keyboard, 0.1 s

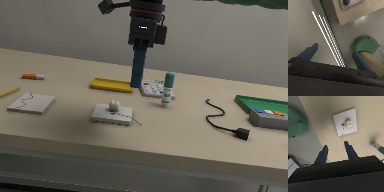R 6 140 564, 0 100 -1, 5 1 100, 53. L -725 23 422, 0 100 0, 83 0 -56, 110. Camera 256, 4 30 95, 99 -14 0

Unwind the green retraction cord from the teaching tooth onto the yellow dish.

R> a4 f12 w7 e2
